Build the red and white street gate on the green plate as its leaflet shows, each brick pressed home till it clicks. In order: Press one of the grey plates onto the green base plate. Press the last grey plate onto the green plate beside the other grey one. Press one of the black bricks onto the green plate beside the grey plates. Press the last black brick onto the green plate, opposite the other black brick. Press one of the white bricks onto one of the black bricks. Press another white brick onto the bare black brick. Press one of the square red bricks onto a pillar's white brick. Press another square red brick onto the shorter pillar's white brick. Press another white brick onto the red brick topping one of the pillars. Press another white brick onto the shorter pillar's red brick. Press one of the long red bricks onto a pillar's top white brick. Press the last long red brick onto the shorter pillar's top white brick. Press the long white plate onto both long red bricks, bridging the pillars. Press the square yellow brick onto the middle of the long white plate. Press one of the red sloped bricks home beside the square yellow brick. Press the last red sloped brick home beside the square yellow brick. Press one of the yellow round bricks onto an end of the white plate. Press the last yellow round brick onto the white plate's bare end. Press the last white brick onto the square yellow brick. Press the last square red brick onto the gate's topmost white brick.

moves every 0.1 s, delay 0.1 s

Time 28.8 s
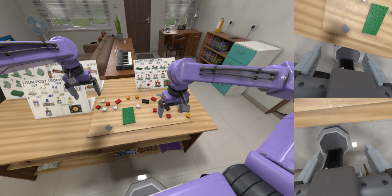C544 R528592321500600500597500525094e606534289 L425584341500600500597500525094e421514259

hold
B501500506
B504500521
R499500500 L499500500 B508500540
L497501500 B511501555
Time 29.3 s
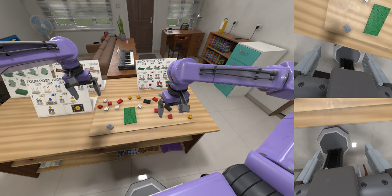C544 R527592321499600500597500525094e606534288 L425583342500600500597500525094e421515260

B512501560
R497500501 B511501555
B508500539
B505500520
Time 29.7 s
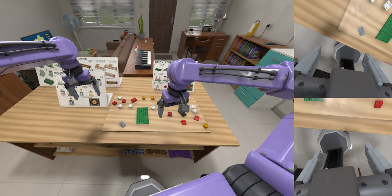C544 R528592320500600500597500525094e607534287 L425584341500600500597500525094e423514259

R503499498 L503498499 B505500513
R503500499 B509500523
B516501541
B522501557
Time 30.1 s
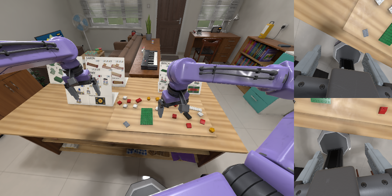C544 R527592321499600500597501525094e605534288 L424583342499600500597500525094e421515260

L495503502 B526502566
R497500501 B527502568
B526501563
B521501551
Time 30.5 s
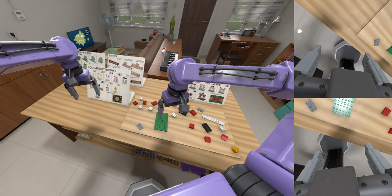C544 R527592320500600500597500525094e608534285 L424584341500600500597500525094e423514258

B515501538
B507500520
R502499498 L502498499
hold
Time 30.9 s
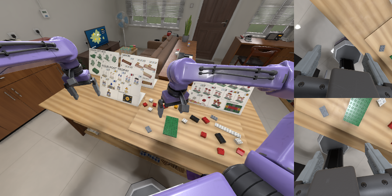C544 R527592320500600500597500525094e606534289 L425584341500600500597500525094e422514258

hold
hold
hold
L499501501
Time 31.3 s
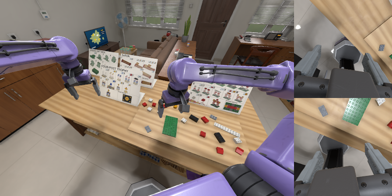C544 R527592320500600500597500525094e605534289 L425584341500600500597500525094e421514259

hold
hold
R501500500
hold
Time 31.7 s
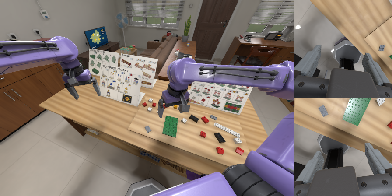C544 R527592320500600500597500525094e605534289 L425584342500600500597500525094e421515259

hold
hold
hold
R494513502500498500460
R487528505500496500460
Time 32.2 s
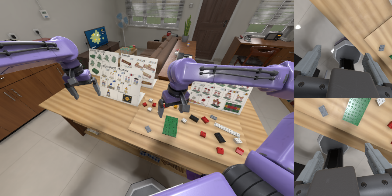C544 R528592321500600500597500525094e606534289 L425584342500600500597500525094e421515259

R478548509500493500465
R471561512500492500500e472511535
R467570514500490500500e466516541
R466573514500490500500e461521543
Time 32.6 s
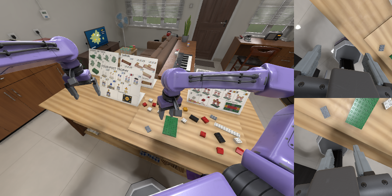C544 R524600322500600500596500529045e600535296 L425584342500600500597500525094e421515259

R465575514500489501500e459524541
R466574514501490501500e458528538
R468568512501490501500e461529533
R473558511501492501500
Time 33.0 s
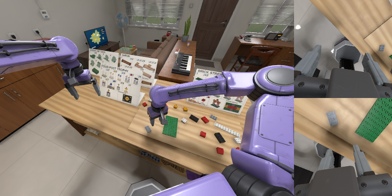C544 R512626327501600499591499540045e588541308 L425584342500600500597500525094e421514259

R478545508501494501500
R484533506501496501500
R490521504
R495511502
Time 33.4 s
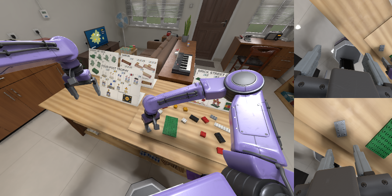C544 R505641330501600499588499547045e578548316 L425584342500600500597500525094e421515259

hold
hold
hold
R500507504
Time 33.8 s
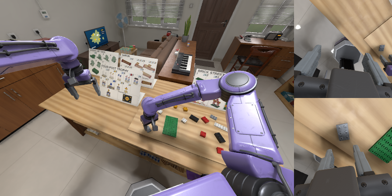C544 R503644331500600500588500548045e576550317 L425584342500600500597500525094e421515259

R499514508
R498526511500501501500e494517507
R498533512e492522508
R499534509e491523508
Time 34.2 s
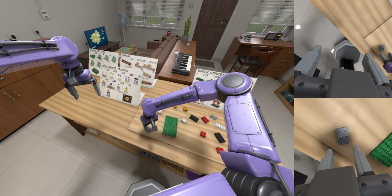C544 R503649333500600500588500547045e575552318 L425584342500600500597500525094e421515259

R500530505e492519506
R500523502
R500516500
hold
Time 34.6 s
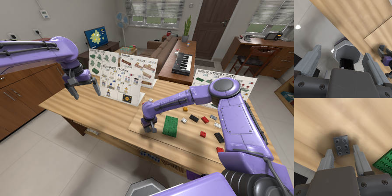C544 R503658335500600500588500547045e572558320 L425584342500600500597500525094e421514259

R500504500
hold
hold
hold
R500500500500500500460
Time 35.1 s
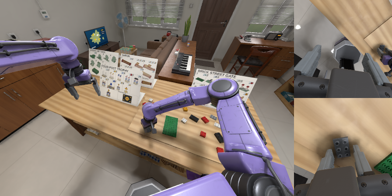C544 R503660335499600500588501547045e572559320 L425584342500600500597500525094e421515259

R500500500500500500460
R500500500500500500466
hold
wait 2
R506489502
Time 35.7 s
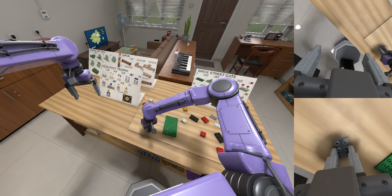C544 R503660335499600500588501547025e572559320 L425584342500600500597500525094e421515259

R513478504500497500500
R527471509500487500500e532489489
R539471511500476500500e544494485
R549476515500468499500e550501482
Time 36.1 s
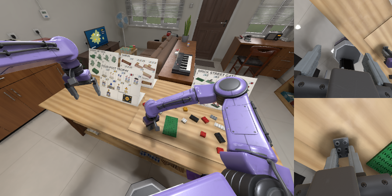C544 R507654337499600500585501552025e576556318 L425584342500600500597500525094e421515259

R555481517500464499500e551505479
R558488518499462499500e551508476
R558493518499462499500e548513475
R553500516500466500500e540514477
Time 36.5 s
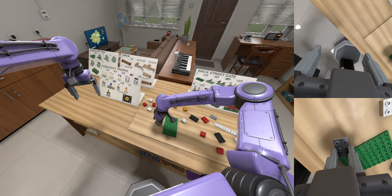C544 R524648342499600500560501580025e592557312 L425584342500600500597500525094e421515259

R546505514500471500500e531515481
R534510510500478500500
R523512507500485499500
R512510504
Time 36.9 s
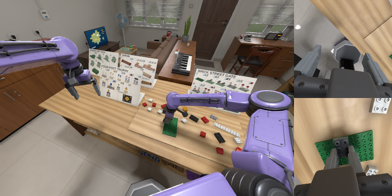C544 R537650346499600499533501594025e603562306 L425584342500600500597500525094e421515259

hold
R502502501
hold
hold
hold
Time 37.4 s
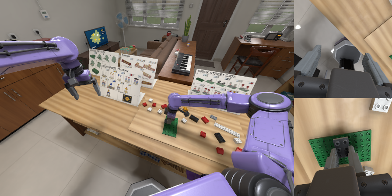C544 R540652347500600500528501596025e604563305 L425584342500600500597500525094e421515259

R501501497
R502503494500501500500
R502507493
R501511495
R500514498
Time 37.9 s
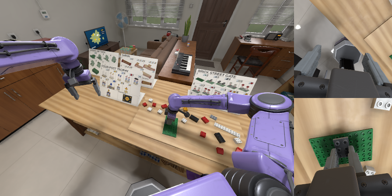C544 R540652346500600500529500596025e605563305 L425584342500600500597500525094e421515259

R500514500
R500512500
R500508500
R500505500
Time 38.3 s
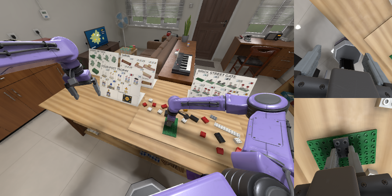C544 R540657345500600499529501596025e604565305 L425584342500600500597500525094e421515259

hold
hold
hold
R499501499
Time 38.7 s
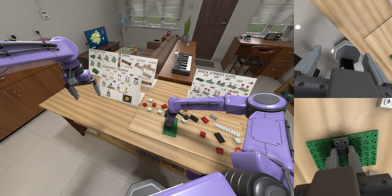C544 R540658345500600500529500596025e604565306 L425584342500600500597500525094e421515259

R499501499500501500500
R498501499
R499502499
R499506499
R500510499
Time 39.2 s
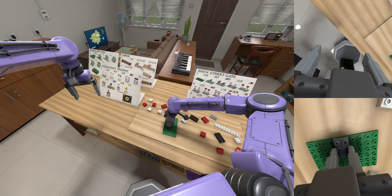C544 R540658345500600500530500595025e604565306 L425584342500600500597500525094e421515259

R500514500
R500516500
R500515500
R500512499
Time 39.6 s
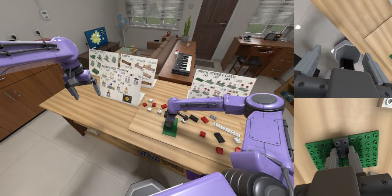C544 R540659346500600500530500595025e603565307 L425584342500600500597500525094e421515260

R500506499
R500500499
R500499499
hold
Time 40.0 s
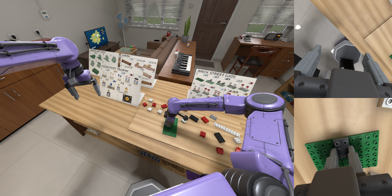C544 R540659345500600500530500595025e603565307 L425584342500600500597500525094e421515259

hold
hold
R500499500
hold
hold
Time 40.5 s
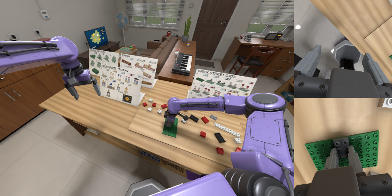C544 R540659345500600500530500595025e604565306 L425584342500600500597500525094e421515259

hold
R500500500500500500520
hold
R500500500
